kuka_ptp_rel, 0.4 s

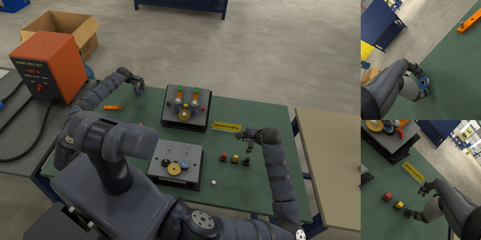R joints 53 48 -38 105 64 -80 10, 570 -225 133, 0 0 -100, 87 50 0, 48, tips 15 15 124, 24 78 126, 6 78 125, -10 40 65, -21 39 59. L joints 58 49 -47 54 59 -55 6, 687 496 15, 0 0 -100, -99 -14 0, 32, tips 15 -21 125, 23 -69 126, 7 -67 126, -10 -40 66, -21 -39 59. Torso joints 669. Base. Camera -102 -259 938, 58 33 -74, 53 -85 4

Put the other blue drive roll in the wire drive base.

R: PTP_REL {A1 -0.07, A2 0.11, A3 0.07, A4 0.11, A5 0.06, A6 0.03, A7 0.01}
R: GRIP(48.4)
L: PTP_REL {A1 0.57, A2 0.56, A3 0.17, A4 1.19, A5 -0.15, A6 -1.24, A7 0.55}
L: GRIP(14.3)
L: SET_thumb({thumb_x 1.2, thumb_y -12.3, thumb_z -4.3})
L: SET_index({index_x -0.8, index_y 5.4, index_z -2.3})
L: SET_middle({middle_x -1.0, middle_y 5.3, middle_z -2.9})
L: SET_ring({ring_x 0.1, ring_y -0.2, ring_z -4.8})
L: SET_little({little_x 0.9, little_y 0.5, little_z -2.8})
